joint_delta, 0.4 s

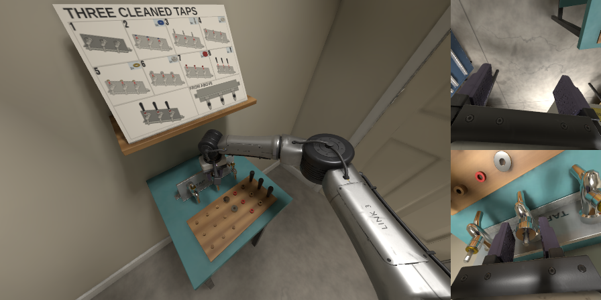R joints 94 21 -104 75 -83 79 49, 618 -106 912, 0 0 -100, -7 100 0, 39. L joints -6 122 28 121 127 -89 40, 356 353 1175, 0 0 -100, 0 -100 0, 94. Torso joints 350. Base. Head -19 44. Camera 238 -27 1423, 68 -23 -69, -32 -95 0

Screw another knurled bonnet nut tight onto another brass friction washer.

R493503519501490512048500 L500500500500500500500500 B500500500
